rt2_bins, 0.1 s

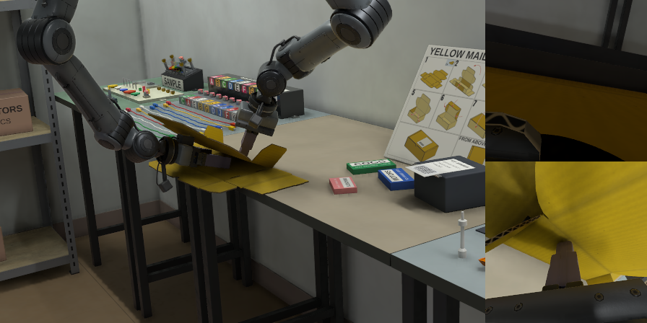R 283 81 864, -8 45 -89, -69 62 37, 0. L 261 161 840, 90 -28 -33, 29 96 0, 94. Base. Camera -969 -1135 1327, 69 67 -27, 68 -73 -7

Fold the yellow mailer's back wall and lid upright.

0 128 128 128 128 128 128 250 128 128 128 128 128 128 0 128 128 128
